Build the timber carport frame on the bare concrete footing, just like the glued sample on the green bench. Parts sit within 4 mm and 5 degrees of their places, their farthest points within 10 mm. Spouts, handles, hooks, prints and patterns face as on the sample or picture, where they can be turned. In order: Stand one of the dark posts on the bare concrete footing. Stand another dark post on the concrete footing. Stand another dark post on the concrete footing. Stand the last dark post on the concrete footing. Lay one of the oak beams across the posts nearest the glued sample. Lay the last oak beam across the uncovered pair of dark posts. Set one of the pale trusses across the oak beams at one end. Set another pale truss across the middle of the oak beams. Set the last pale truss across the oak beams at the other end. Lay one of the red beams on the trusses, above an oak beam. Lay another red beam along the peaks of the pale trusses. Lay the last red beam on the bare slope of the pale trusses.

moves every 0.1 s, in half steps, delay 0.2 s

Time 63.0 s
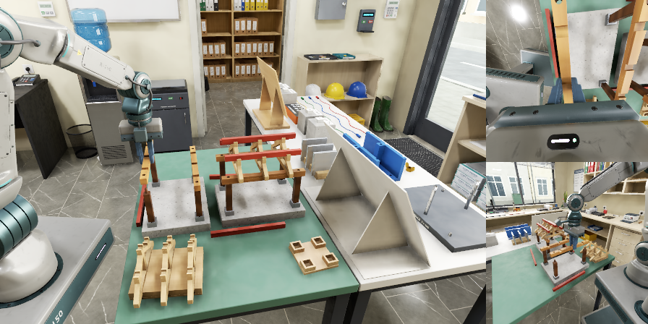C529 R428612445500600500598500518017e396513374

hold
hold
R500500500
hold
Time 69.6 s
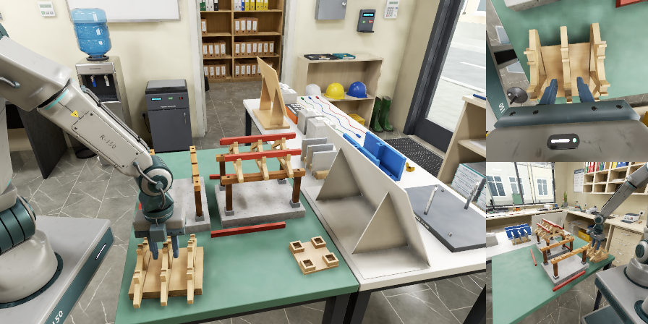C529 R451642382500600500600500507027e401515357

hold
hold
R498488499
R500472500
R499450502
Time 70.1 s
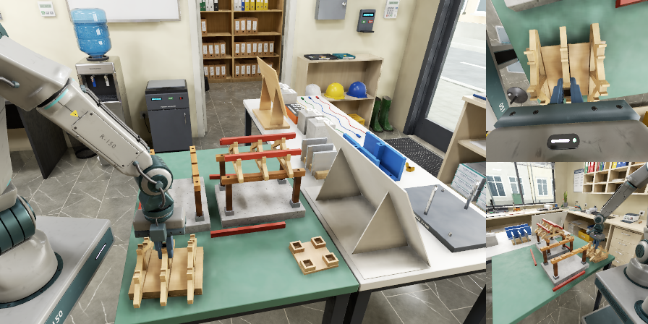C529 R451641382500600500600500507012e401515357

R499432502500502500500
R498420508500506500500
R493416517500508500500
R490416529500514500500
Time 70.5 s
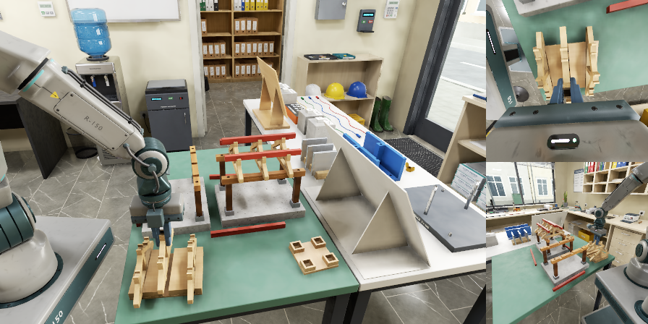C529 R451629382500600500600500506012e391512362

R485418540500520500500
R482428550501524503500
R481438556501526503500
R479446562500532500500
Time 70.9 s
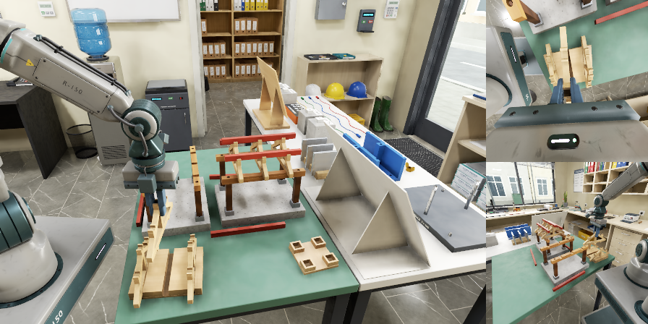C529 R449612389500600499600500494012e374510377

R478450573500536500500e458508543
R478458585502540501500e469508537
R480464593502546501500e479508532
R481470603502550501500e488508532
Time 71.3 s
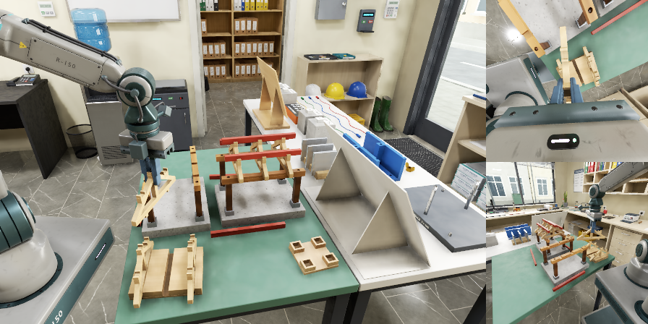C529 R444600404500600499595500469012e364511386

R481474610500554500500e494512541
R487480616500556500500e508510537
R492482616502556501500e517510538
R496480616503556499500e522512545
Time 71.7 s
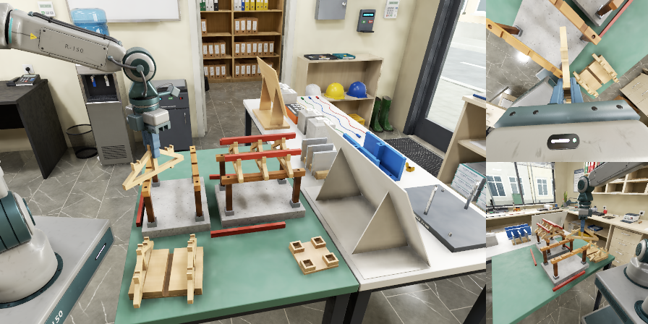C529 R440594427500600499577499436012e361513395

R501480617503556499500e510526573
R505484612503554499500e497546603
R507492602502548501500
R508500581502538501500
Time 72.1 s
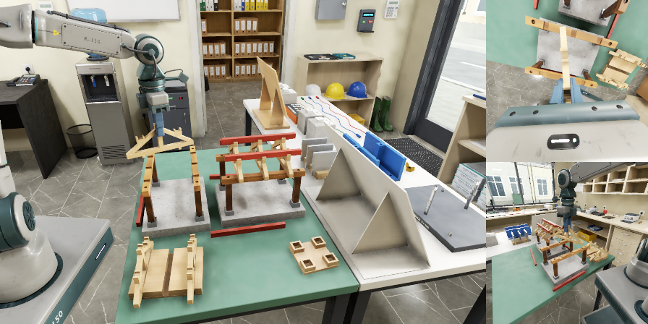C529 R439590452500600500544500410012e364517407

R509508556503528499500
R507516532501516498500
R502520515500508500500
R501518505
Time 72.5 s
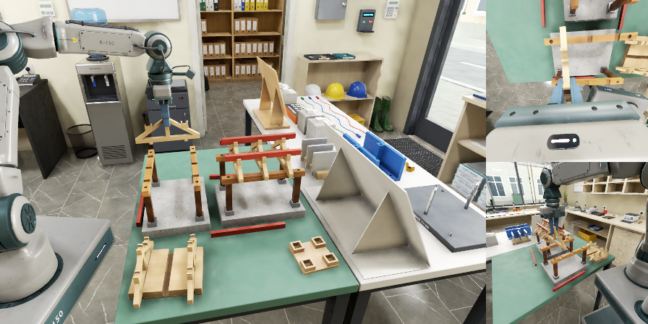C529 R441591468499600500519500402012e364527424

R500514500
R500512500
R500508500
R501504498
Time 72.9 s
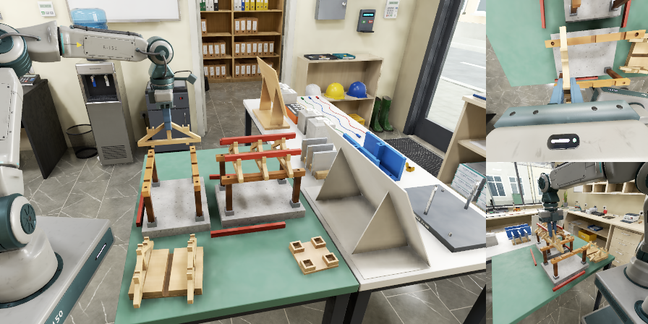C529 R441595470499600500517500401012e364529427

hold
hold
hold
R500510500
R501520498
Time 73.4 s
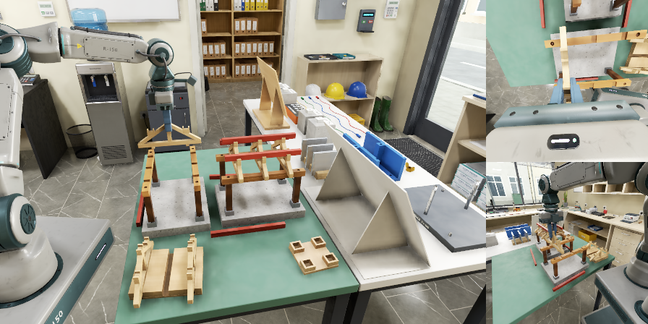C529 R441596470499600500517500401012e364529428

R501526498
R501526498
R500520500
R500512500
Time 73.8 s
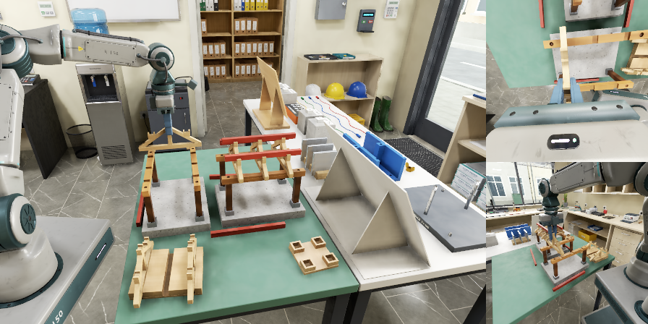C529 R441600470499600500517500401012e364530429

R500508500
R500510500
R500510500
R500510500
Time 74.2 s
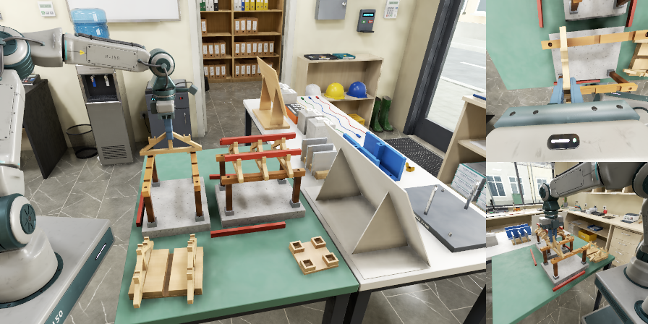C529 R441603470499600500517500401012e364531430

R500510500
R500510500
hold
hold
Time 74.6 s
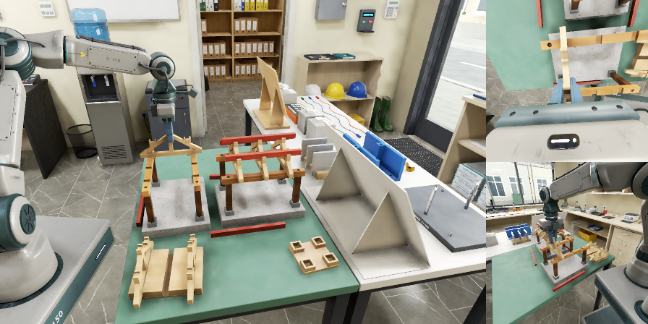C529 R442605470499600500517500401012e364531430

hold
R500500500500500500526
hold
hold
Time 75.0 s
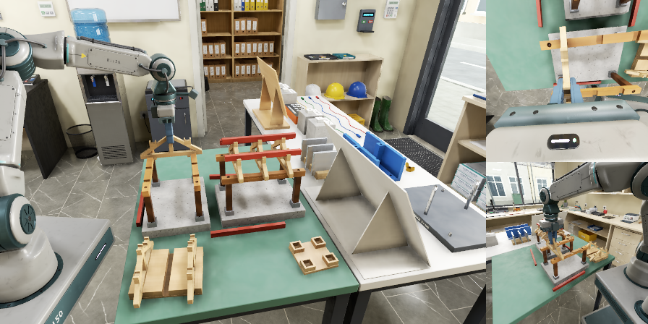C529 R442606470499600500517500401012e364532431

R499498497
hold
hold
hold
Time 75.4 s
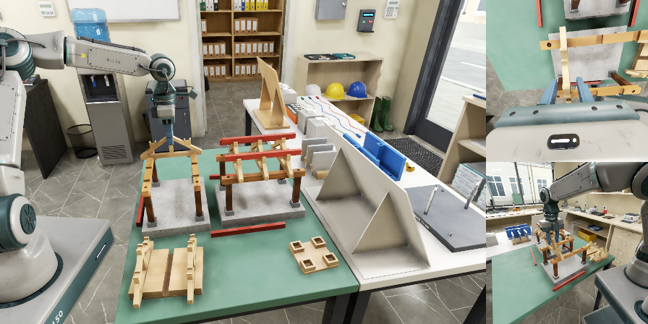C529 R441606469499600500517500401038e364532431

R500484500
R499466497
R500450488500496500500
R500444477499490502500
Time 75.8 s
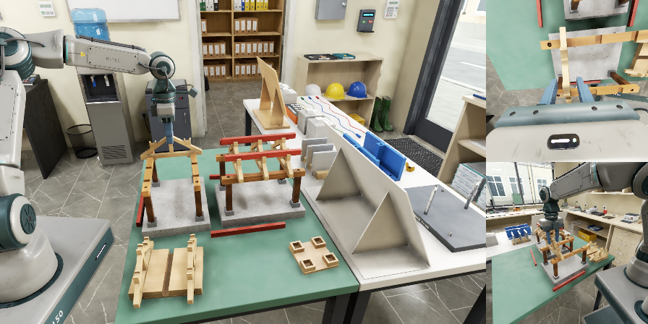C529 R441604469499600500517500401038e364531430

R498456460501480503500
R495478441500472504500
R495504423497464505500
R494522408496458507500
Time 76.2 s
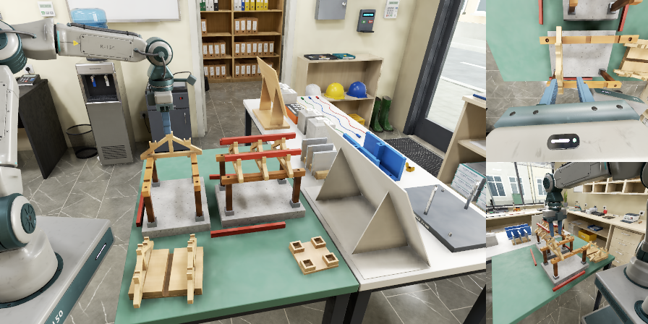C529 R441594463498600500528501404038e364526424

R493536398496452507500e515462428
R492540391494448506500e520464423
R494542389493448508500e521468424
R494542392491448507500
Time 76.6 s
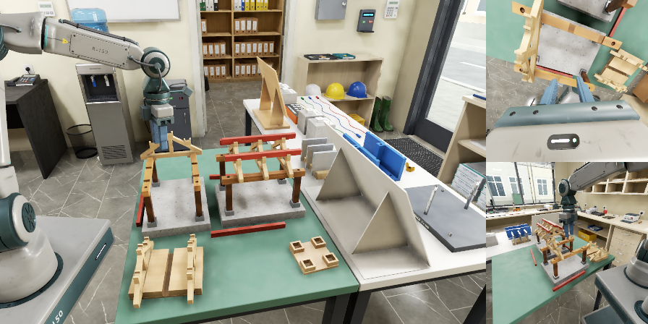C529 R440599443494600496558501418038e366518410

R495544390492448505500
R494542389492450505500
R494542389491450504500e520486423
R495544390490448501500e500492453
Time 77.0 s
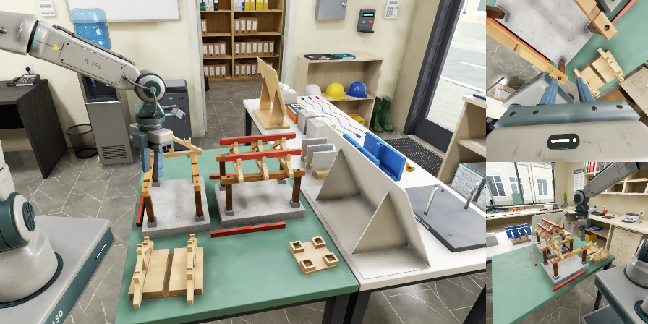C529 R438609419492599488585501447038e371512393

R495544390490448501500
R496540393490450501500
R499538404491456499500
R498538420494464499500
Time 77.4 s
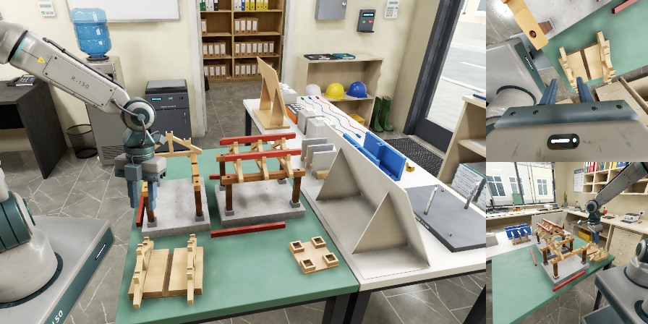C529 R437618395496598480598501483038e372510382

R500538449496476500500
R501534475497488498500
R502526489498496499500
R499518497
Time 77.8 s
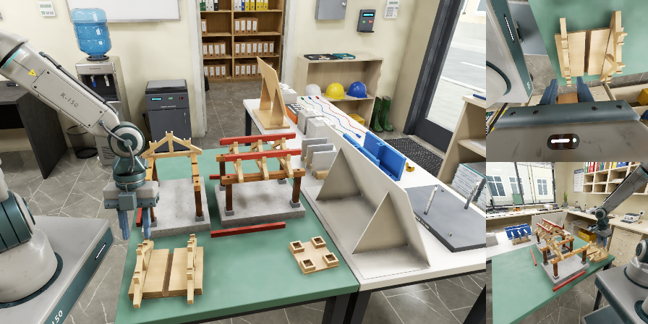C529 R436627380501597476600501507038e373510380

R500510500
hold
hold
hold
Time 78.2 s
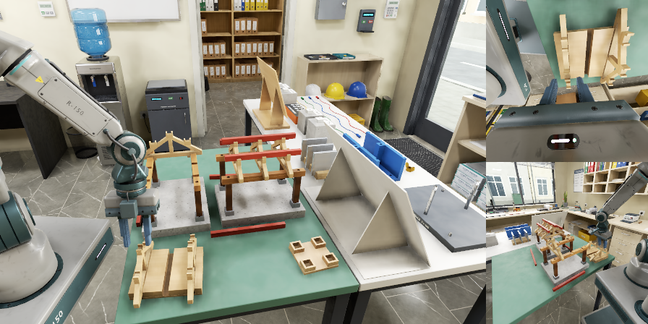C529 R437630379501597475600501508038e378510375

hold
R500508500
R500516500
R500526500
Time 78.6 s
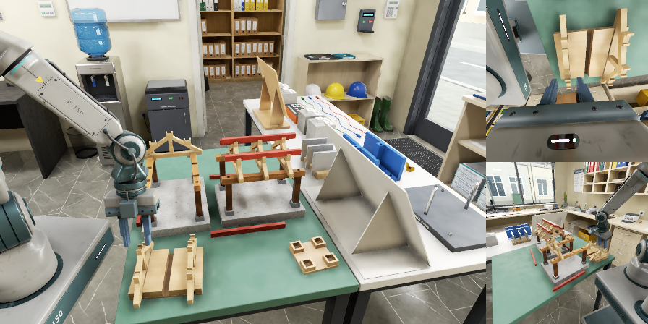C529 R437630380502597475600500507038e378510375

R500532500e559510440
R500536500
R500534500
R499526502
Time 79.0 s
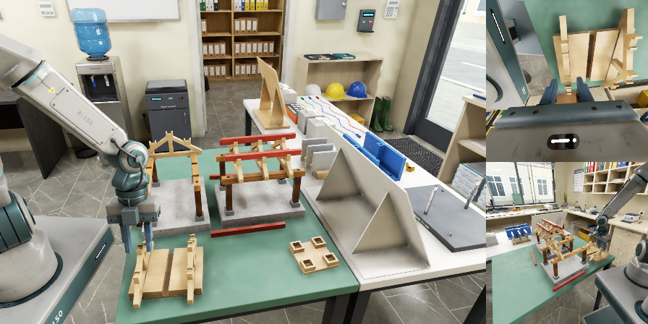C529 R437636380501597475600500507038e387511365

R499516502
R500510500
hold
hold
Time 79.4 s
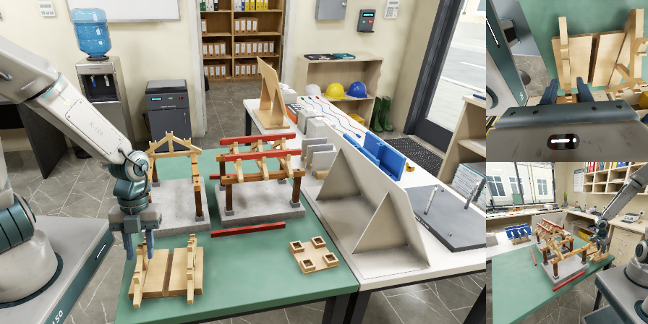C529 R437641380502597475600500507038e396513360

hold
R498500499500500500462
hold
R500500500
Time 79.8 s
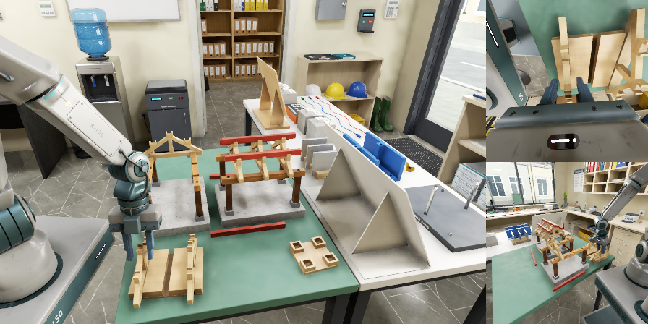C529 R437641380502597475600500507032e397514359

hold
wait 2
R500488500
R500472500
R500452500
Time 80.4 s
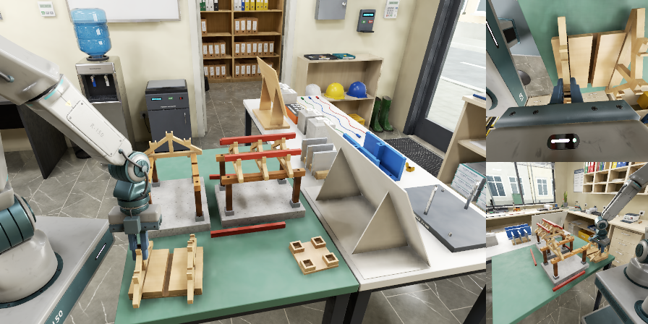C529 R437641380502597475600500507012e397514359

R502436501500502500500
R501424510500508500500e385490623
R502420524498514499500e401504609
R504418537500520500500e429510569
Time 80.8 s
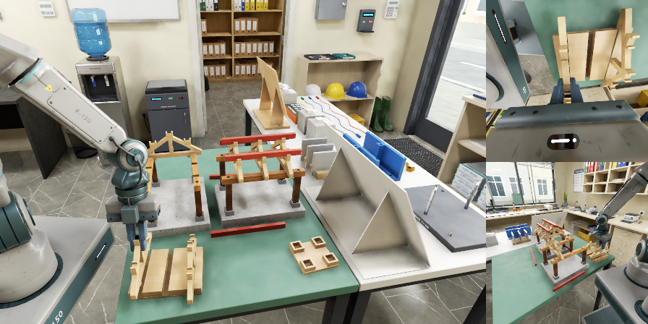C529 R437632380501597475600500507012e382510370

R504422544502528501500e459508541
R506426561502536501500e484504523
R507432574499544502500e504502514
R508438584499552502500e522502506
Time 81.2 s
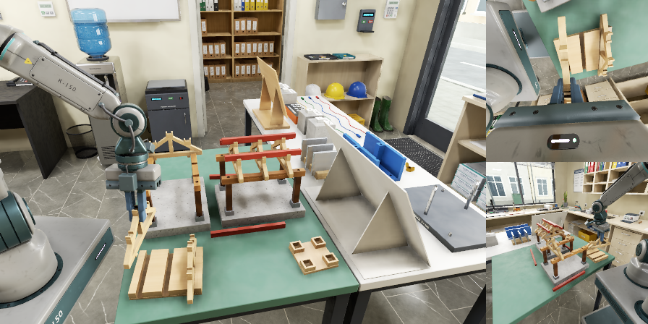C529 R437615387498597476600500491012e365511388

R510442589502556501500e529502510
R508448593503556499500e523508537
R509454594500556500500e511518572
R508460596500558500500e507530590
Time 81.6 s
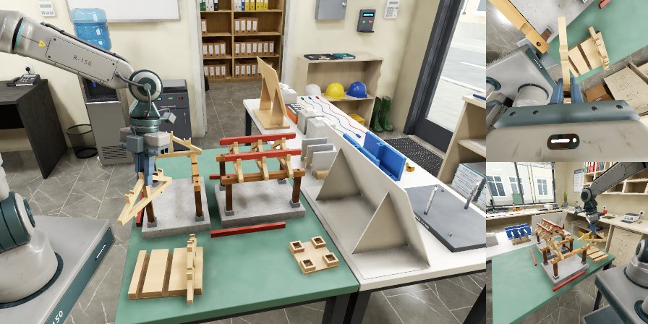C529 R439601405489597478590500456012e368512391

R510462597502558501500
R508464596502556501500
R509470594502556501500
R510482589502552501500
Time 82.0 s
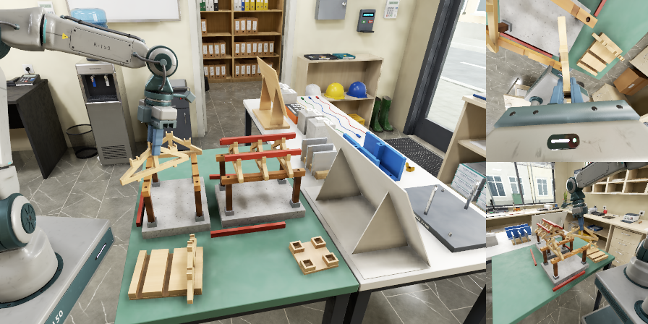C529 R441591426481597484563500422012e370518409

R510494578501546498500
R508510558501536498500
R504524540500524500500
R502528520502514501500
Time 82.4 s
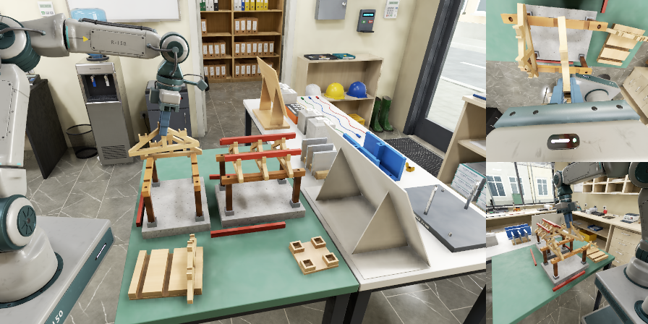C529 R443587445476597493529500404012e373526423

R500526507
R500520500
R500514500
R500510500
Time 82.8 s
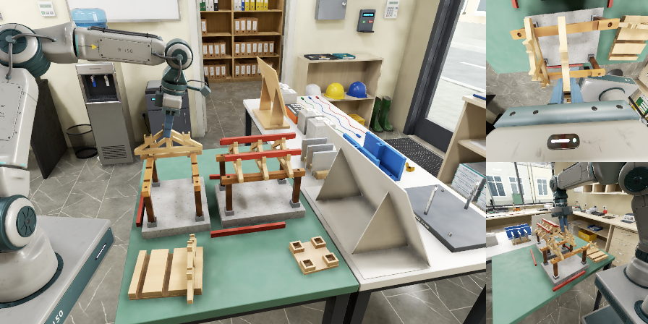C529 R444593451475597496517500401012e374529428

R500508500
hold
hold
hold
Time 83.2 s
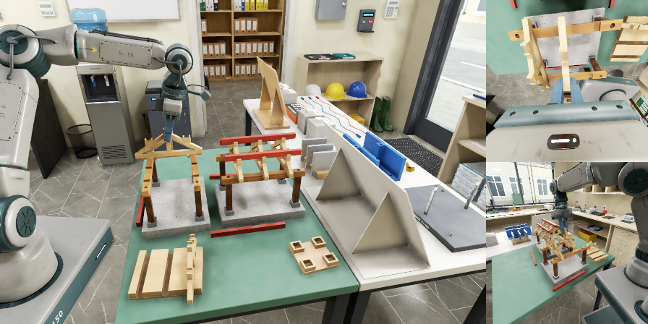C529 R444596451475597496517500401012e374530429

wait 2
R501510498
R501522498
R500528500
R500528500
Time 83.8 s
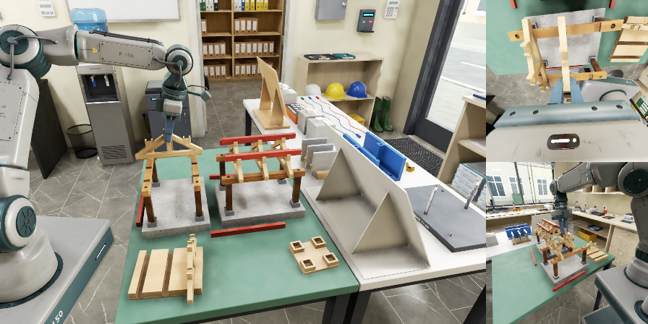C529 R444597451475597496517500401012e374530429

R501522498
R501512498
R500508500
R500510500
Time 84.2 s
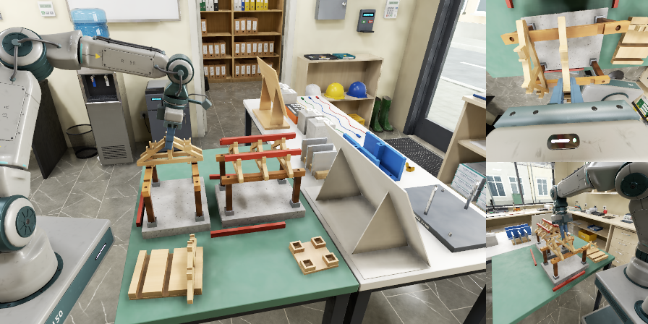C529 R444602451475597496517500401012e374532431

R500512500
R500510500
R500508500
R500508500
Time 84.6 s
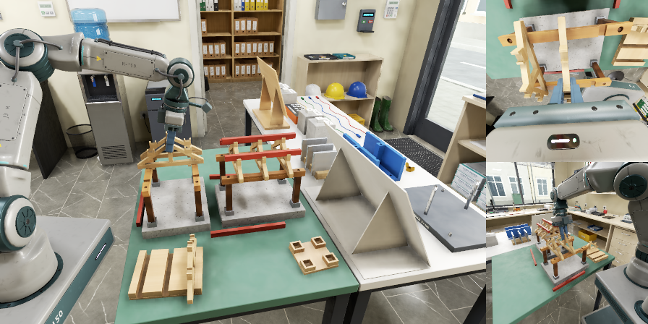C529 R444605451475597496517500401012e374532432

hold
hold
hold
R501500498500500500526
